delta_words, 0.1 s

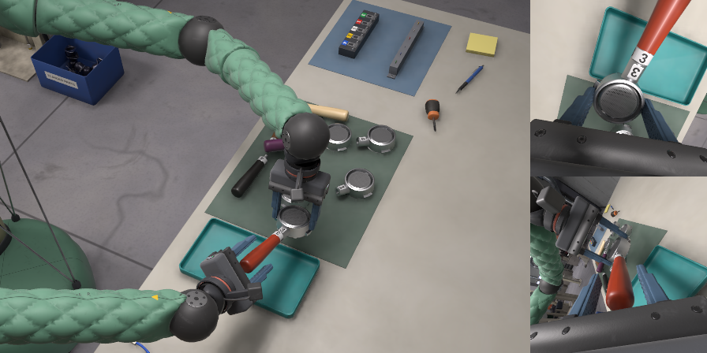R -53 1130 753, 51 33 79, 47 67 -58, 54. L 21 1165 867, -11 98 -17, -93 -4 37, 69. Camera 1291, -3 77 64, 100 3 0

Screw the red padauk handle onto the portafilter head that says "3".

R left 14 up 9 near 22 L up 1 tipaway 0 close 10
